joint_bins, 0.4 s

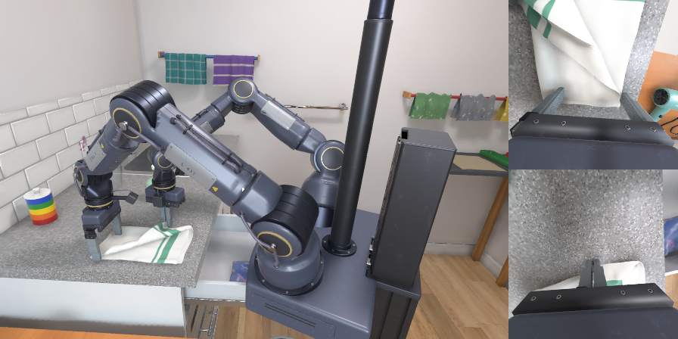R joints -19 65 20 77 -42 59 -42, 495 72 929, 0 1 -100, -98 -17 0, 3. L joints 0 52 -4 76 -22 54 34, 572 234 927, -2 2 -100, -40 92 3, 108. Torso joints 592. Base. Camera -81 663 1451, 39 -83 -39, -90 -43 3

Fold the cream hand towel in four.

120 119 123 132 138 130 163 9 128 128 128 128 128 128 128 250 128 128 128 128
